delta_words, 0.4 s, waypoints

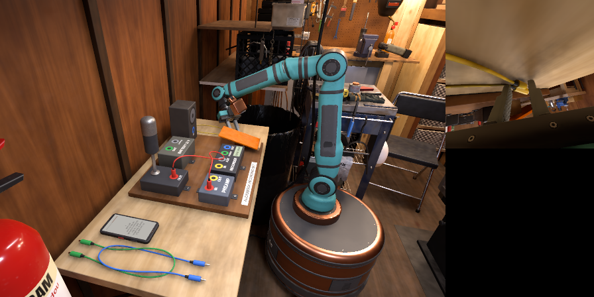R 72 579 1148, 33 64 -70, 91 0 43, 28. Camera 596, 1 51 86, 100 -2 0

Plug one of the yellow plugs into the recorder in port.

R right 3 up 5 away 3 tipaway 0 close 1
